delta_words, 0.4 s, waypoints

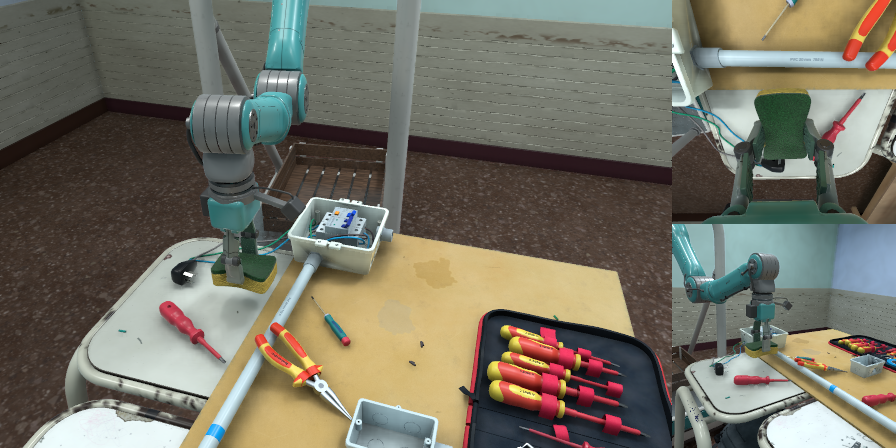R -144 489 608, 0 100 0, -25 0 -97, 46. Camera 570, 0 56 83, 100 0 0

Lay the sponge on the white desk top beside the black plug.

R left 36 down 48 away 9 tipaway 0 close 1
